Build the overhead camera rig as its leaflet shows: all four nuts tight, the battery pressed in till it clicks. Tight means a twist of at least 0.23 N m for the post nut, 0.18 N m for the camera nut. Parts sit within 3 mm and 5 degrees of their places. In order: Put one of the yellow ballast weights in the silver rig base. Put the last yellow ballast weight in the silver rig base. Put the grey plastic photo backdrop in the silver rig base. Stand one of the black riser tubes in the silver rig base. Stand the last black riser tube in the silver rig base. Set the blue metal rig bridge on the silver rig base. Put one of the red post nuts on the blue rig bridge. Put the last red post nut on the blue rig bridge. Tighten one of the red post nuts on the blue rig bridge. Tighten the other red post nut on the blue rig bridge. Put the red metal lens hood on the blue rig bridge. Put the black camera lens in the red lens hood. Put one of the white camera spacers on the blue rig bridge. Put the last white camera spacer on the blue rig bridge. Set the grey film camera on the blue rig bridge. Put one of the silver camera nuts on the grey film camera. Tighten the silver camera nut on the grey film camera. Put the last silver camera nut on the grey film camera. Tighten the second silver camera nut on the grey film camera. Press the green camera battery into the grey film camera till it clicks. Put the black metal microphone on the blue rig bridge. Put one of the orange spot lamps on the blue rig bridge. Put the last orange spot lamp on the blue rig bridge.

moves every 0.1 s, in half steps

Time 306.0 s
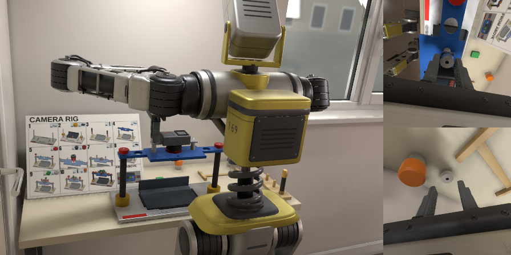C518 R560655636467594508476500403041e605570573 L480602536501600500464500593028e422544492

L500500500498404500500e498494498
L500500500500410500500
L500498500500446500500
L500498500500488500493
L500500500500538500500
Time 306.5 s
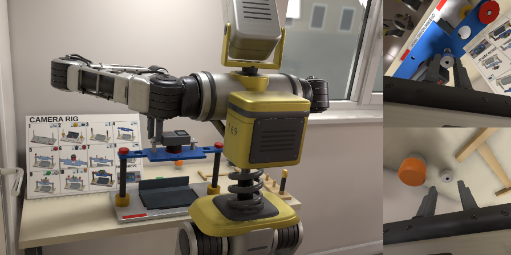C518 R560655636467594508476500403041e606570573 L480602536501600500426501567025e422543492

L500500500500578500500
L500500500502594500500
L500500500502596500495e500494498
L500500500500596500500
L500500500500590500500
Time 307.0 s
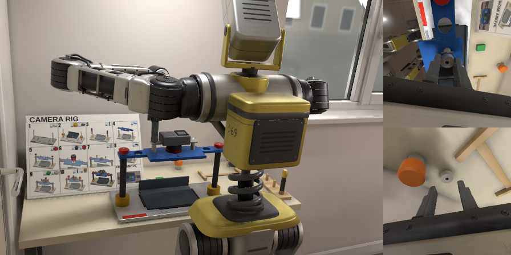C518 R560655636467594508476500403041e606571573 L480602536501600500504500600025e422543492

L500500500500556500500
L500500500500512500515
L500500500500462500503
L500500500500422500500
L500500502500406500500
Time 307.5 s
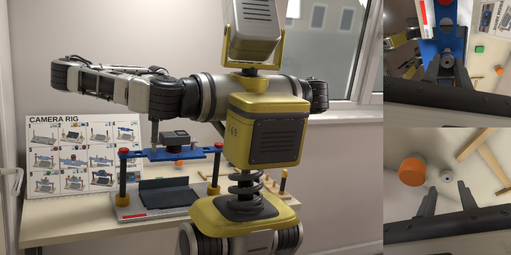C518 R560655636467594508476500403041e606571573 L480602536501600500481500598028e422544492

L500500500500404500500e500496500
L500500500500404500500
L500502500498410500500
L500502500498444500500
L500500500500488500490
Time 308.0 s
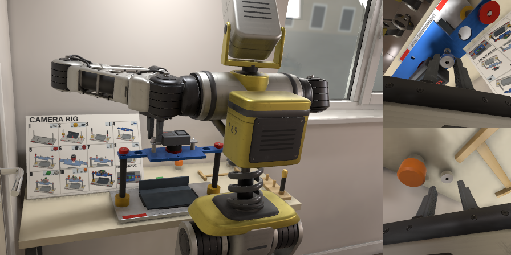C518 R559655636467594508476500403041e605570573 L480602536501600500422501563028e422544492

L500500500502538500500
L500500500502578500500e500492498
L500500500500594500500
L500500500500596500500
L500500500502596500490
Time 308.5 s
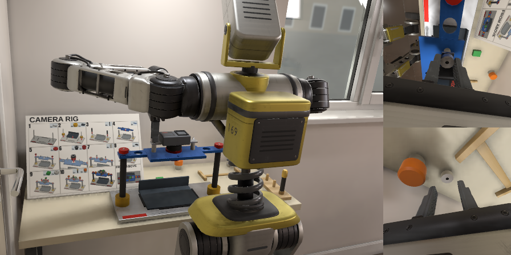C518 R560655636467594508476500403041e606570573 L480602536501600500486500599025e422543492

L500500500502590500500
L500500500500556500500
hold
hold
L500500500500500500500
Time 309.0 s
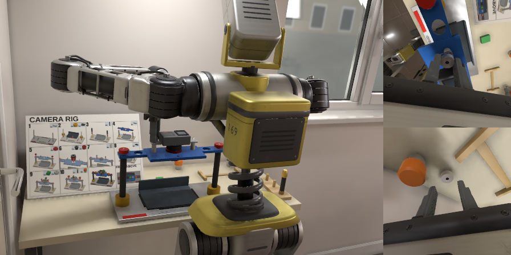C518 R560655636467594508476500403041e606570573 L480602536501600500520500598025e422544492

L500500500500494500514
L500500500500460500503
L500500502500422500500e500494500
L500500502500406500500
L500498500500404500500
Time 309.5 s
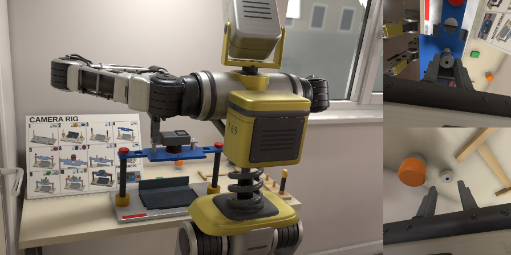C518 R560655636467594508476500403041e605570573 L480602536501600500463500593028e422543492

L500500498498404500500
L500500500498412500500
L500500502500446500500
L500500500500488500490
L500500500500538500500e500494500
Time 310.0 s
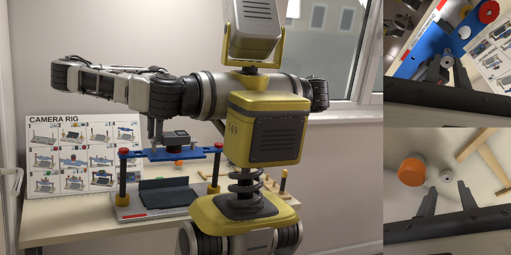C518 R560655636467594508476500403041e605570573 L480602536501600500426501567024e422544492

L500500500502576500500
L500500500502594500500
L500500500500596500500
L500500500500596500490e500494500
L500500500502590500500
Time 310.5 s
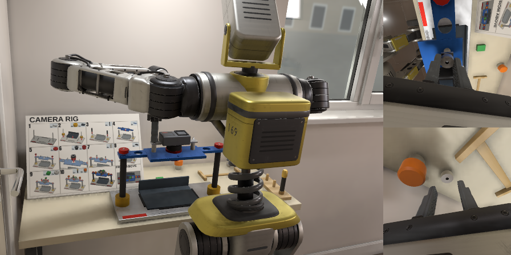C518 R559655636467594508476500403041e606570573 L480602536501600500504500600024e422543492

L500500500502556500500
L500500500500512500514
L500500500500462500504
L500500502500424500500
L500500500500406500500
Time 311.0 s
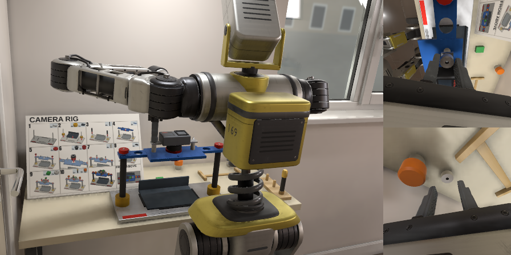C518 R560655636467594508476500403041e606570573 L480602536501600500481500598028e422544492

L500500500500404500500
L500500500500404500500
L500500500498410500500e502494504
L500500500498444500500
L500502500500488500490
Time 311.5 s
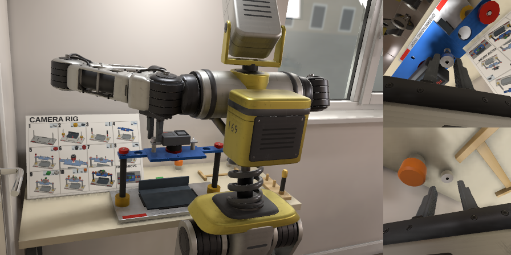C518 R560655636467594508476500403041e605570573 L480602536501600500423501563028e422543492

L500502500500538500500
L500500500502578500500
L500500500502594500500
L500500500500596500500
L500500500500596500490e500496500
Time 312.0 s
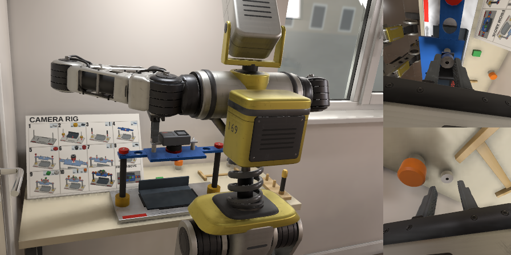C518 R560655635467594508476500403041e605570573 L480602536501600500486500599024e422544492

L500500500502590500500
L500500500502556500500
hold
hold
hold
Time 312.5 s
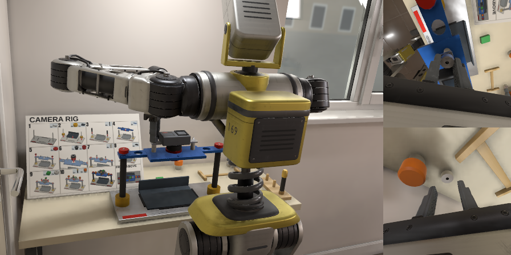C518 R560655636467594508476500403041e605570573 L480602536501600500520500598024e422544492

L500500500500460500515
L500500500500420500504
L500500502500406500500
L500500500500404500500e502494502
L500500500498404500500
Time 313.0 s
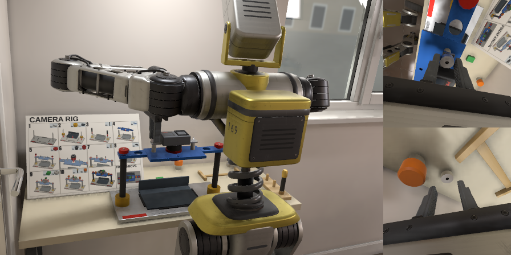C518 R560655636467594508476500403041e605570573 L480602536501600500447500585028e422544492

L500500500500410500500
L500500500500444500500
L500498500500488500489
L500500500500540500500
L500500500500582500500
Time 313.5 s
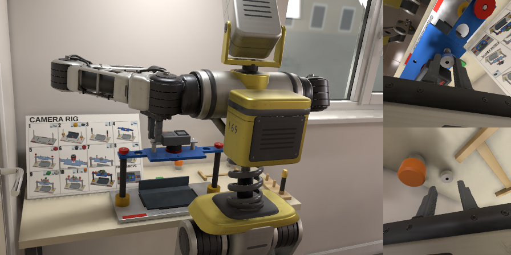C518 R560655635467594508476500403041e605570573 L480602536501600500437500578025e422544492

L500500500500602500500e502496502
L500500500502598500500
L500500500502560500500
L500500500500522500490
hold
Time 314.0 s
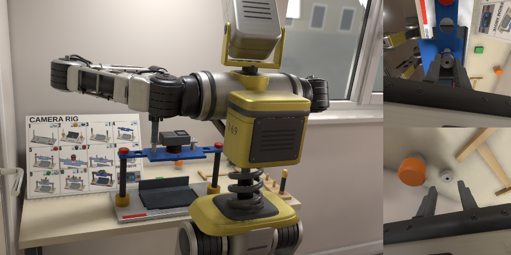C518 R560655636467594508476500403041e605570573 L480602536501600500488500599024e422544492

hold
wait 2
L500500500500458500514
L500500500498414500504
L500500500498398500500e500492500
L500500500500404500500
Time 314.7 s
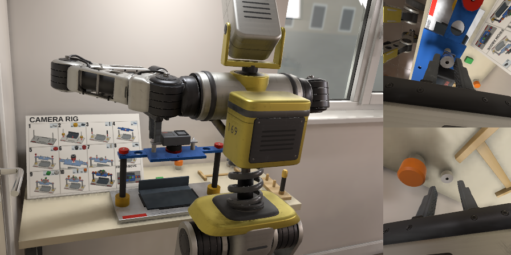C518 R559655635467594508476500403041e606570573 L480602536501600500441501581028e422543492

L500500500500440500500
L500500500500486500489
L500500500500540500500
L500500500500584500500
L500500500500602500500
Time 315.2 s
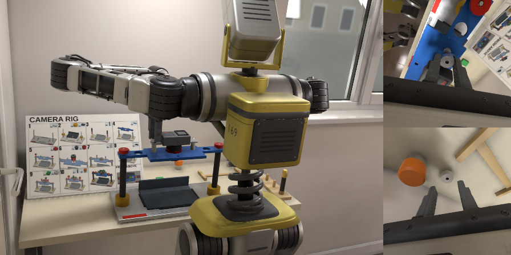C518 R560655636467594508476500403041e606570573 L480602536501600500445501584025e422543492

L500500500500598500500
L500500500502562500500
hold
L500500500500502500490
hold
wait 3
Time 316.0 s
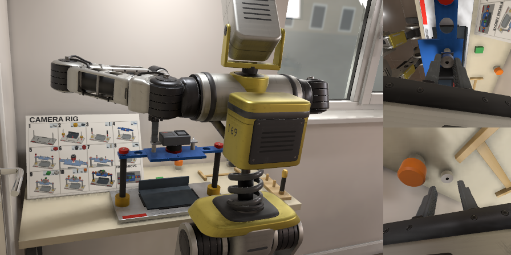C518 R560655636467594508476500403041e606571573 L480602536501600500489500599024e422544492

R500502500500496500500 L500500500500500500515
R500504498500488500500 L500496500500500500504e500490500
R498506498500480500500 L500478500
R498508498500476500500 L500458502
R500514498500476498500 L501452510
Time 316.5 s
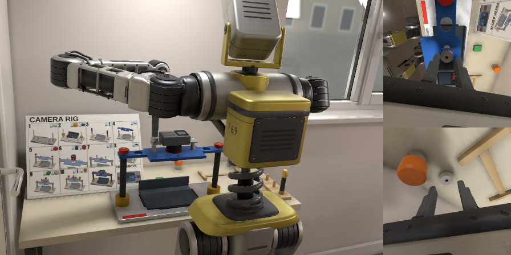C518 R559656635466594504489500401041e601573572 L480597536501600501489500599028e422541492

R500516498500478498500 L503460516
R498510498500486500500 L503476512
L500492504500498500504
hold
R500508502 L501500526500498500500
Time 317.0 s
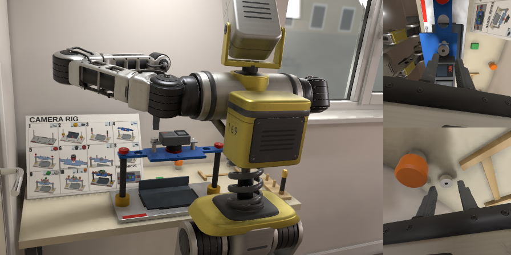C518 R559658635466594500500500400041e594575572 L480591539501600500488500599032e423539494

R502520500 L505502564500496500503
R500520496 L511506592500494500500
R500510498500500500476 L514510603500492500504
L511528598500490500500
R500500500e506496502 L509554588500490502504e543518556
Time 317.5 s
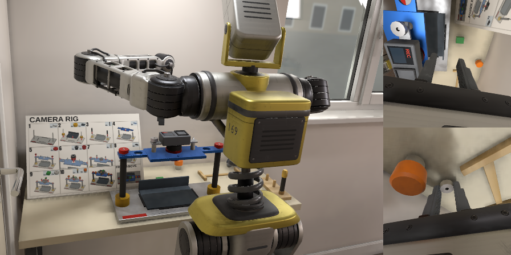C518 R559661634466594500499500400025e588578570 L483596564501600499481501598043e432540509

Re510496501 L506580566502490502500e534530542
L504596544502490500503e523542527
L503606526502492500500
L501610520502492500503
L501610518502492500500
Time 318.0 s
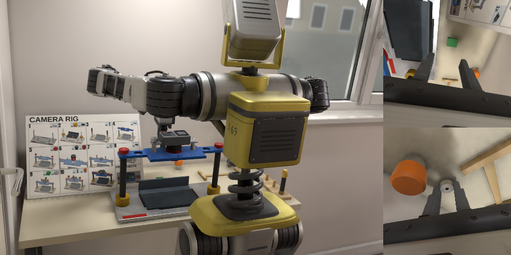C518 R559661634466594500499500400025e589578570 L484623574501600500472500596049e440552518

L503610518500492500503
L503608518500492502500
L501608518502492502500
L501594514502494500500
L501572510502494500500
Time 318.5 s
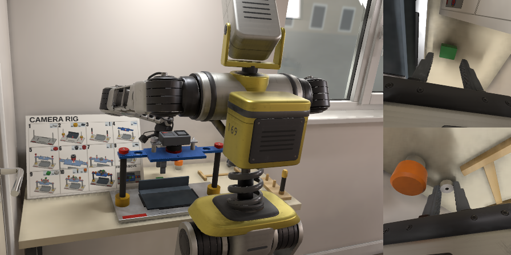C518 R559661634466594500499500400025e589578570 L484649578500600500466500594052e449567522

L500544506
L500516502500500500505
L500502500500500500500
L500500500500500500497
hold
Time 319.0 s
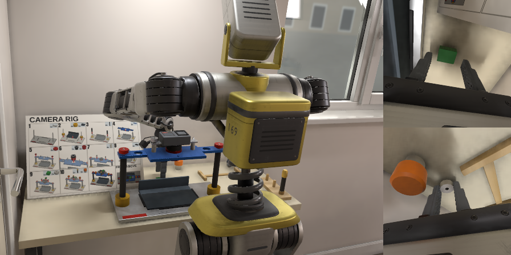C518 R559661634466594500499500400025e589578570 L484655579500600500465500594054e451571522

L500500500
hold
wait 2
R500496500
R498480500
R496464496500498500500
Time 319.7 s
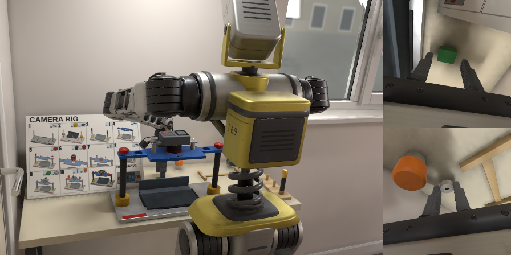C518 R559658634466594500500500400025e593576572 L484655579500600500465500594054e451571522

R487458477500494500500
R476458459500492500500
R469456444500488500500
R462450432498484502500
R458444424498484502500
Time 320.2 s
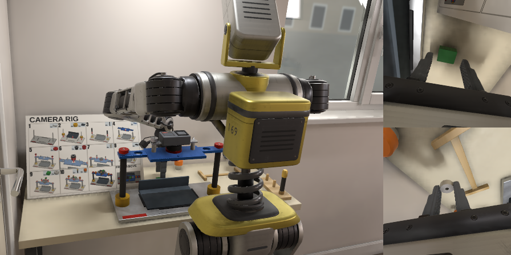C518 R552646621466594497510501400025e611561574 L484655579500600500465500594054e451571522

R456444422498484500500
R456444422498484500500
R456444422498482500500
R458444422498482500500e504454502
R458444424498484500500
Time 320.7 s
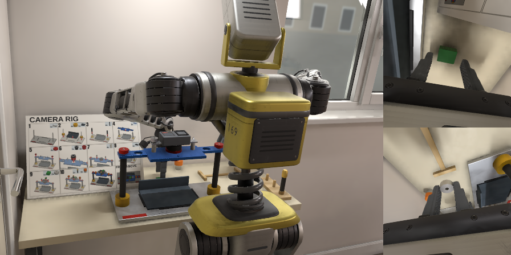C518 R540630599467594492525501403025e617548574 L484655579500600500465500594054e451571522

R456442424498484500500
R456444424500484500500
R458444424500484500500
R458444424500484500500
R458444424498484500500
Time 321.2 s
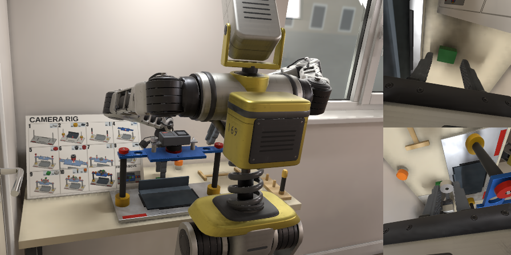C518 R529614578469594488539501408025e614538574 L484655579500600500465500594054e451571522

R458444424498484500500
R458444424500484500500
R458442426500484500500
R458444426498484500500
R458444426498484500500
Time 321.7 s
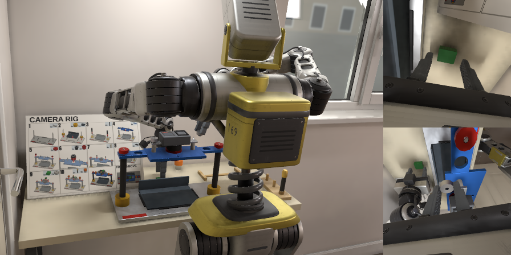C518 R517599557471594482553500415025e604529575 L484655579500600500465500594054e451571522

R464452434500486500500
R473462449500488500500
R484476469
hold
R498498498
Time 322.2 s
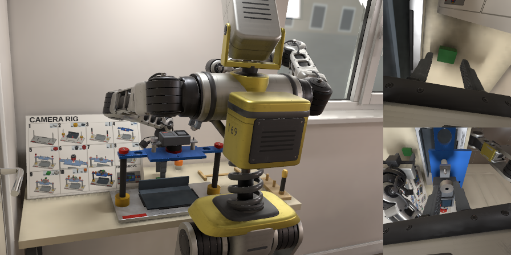C518 R513592548473594480558500419025e596524574 L484655579500600500465500594054e451571522

hold
hold
R500520502
R502538502502498500500
R502534502
R502522500500500500500
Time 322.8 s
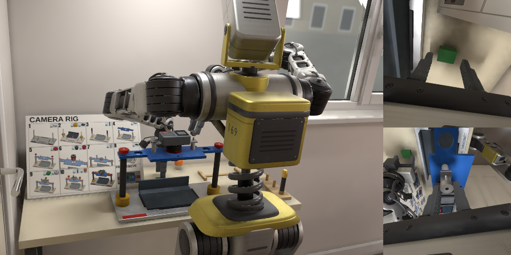C518 R513597548473594481559501419025e596526575 L484655579500600500465500594054e451571522

R502518500
R500518500
hold
R500502500
hold
hold
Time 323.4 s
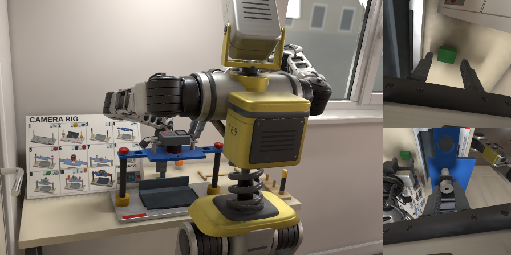C518 R513600548473594481559500419025e595528575 L484655579500600500465500594054e451571522

R500502500500500500514
R500502500500500500508
hold
hold
R500488500 L502486500500498500503
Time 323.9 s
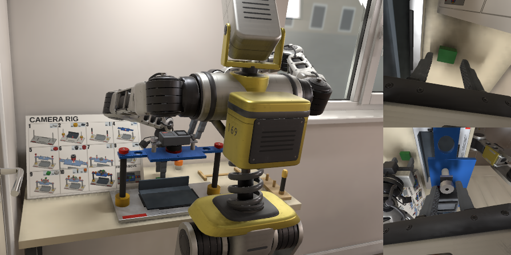C518 R513600548473594480559500419033e595528575 L484655579500600500465500594054e451571522

R500466500 L504466498
R504454502 L506440494500496500495
R512458501502500498500 L507418490500494500500
R530480506502498496500e526482495 L509406489500492500496
R555510511504494496500e544496496 L509402487500492500500
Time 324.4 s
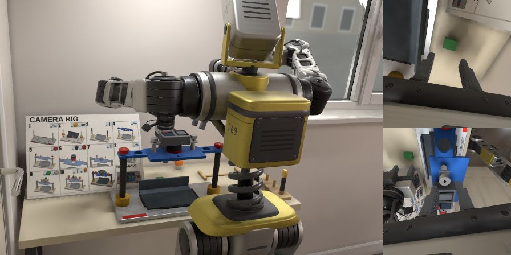C518 R518592549475595482560500420033e599523574 L486634577500600500460500592048e446561521

R579532518504494494500e562510495 L511402487500492500500
R593540521506494492500 L511402489498492500500
R599542521508492492504 L509400489498492500496
R599544521508492492500 L511400489500494500500
R599544521506492492500 L511402487500494500497
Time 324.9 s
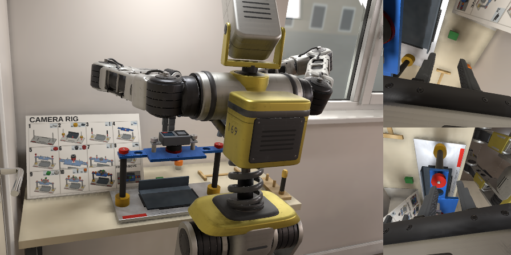C518 R544603555482597486565501424037e620528571 L489606574500600501454499589041e442548520

R601544521505492490500 L511404487498492500500
R601542521507492490500e576522464 L519412481498492500500e502450496
R599542521508492492500 L530428468498492500500
R599542521508492492503 L534452462500492500497
R599544523508492492500e575548442 L534478464500496500507
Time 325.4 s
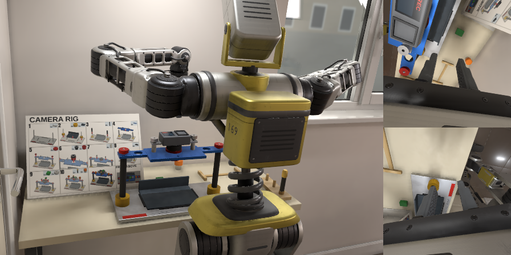C518 R571615561490599491571501430040e642536559 L496587566500600501447499585038e442536519

R599542523508492492496e574558432 L532494464498496500500
R601542523508492492500 L536502462498496500500
R599542523508492492500 L544512454500496500496
R597542523508492492500 L553524441500494500500
R587538519508492494500 L551532443500494500500
